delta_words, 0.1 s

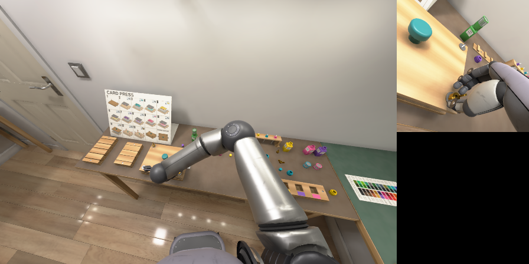R -99 621 287, -1 100 0, 50 1 87, 17, tips 12 24 105, 20 53 105, 5 53 106, -8 34 55. Base. Head -5 49. Camera 1493, 0 75 66, 100 0 0

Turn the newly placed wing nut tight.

R right 2 cw 40 tipright 1 close 3t502503500i500500500m500499500r500500499 B500500500
